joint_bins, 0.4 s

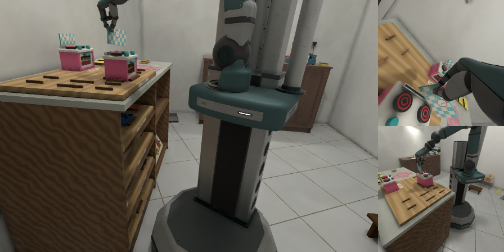R joints 85 -2 115 20 -20, 112 -508 1020, -19 -22 -96, 37 -92 14, 0, tips 16 39 124, 16 53 125, 6 45 63. Torso joints 489. Base. Camera 708 282 1012, -78 -50 -39, -56 82 6

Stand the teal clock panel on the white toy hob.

119 128 138 114 125 0 128 128 128 128 128 128 128 128 128 128 128 128 128
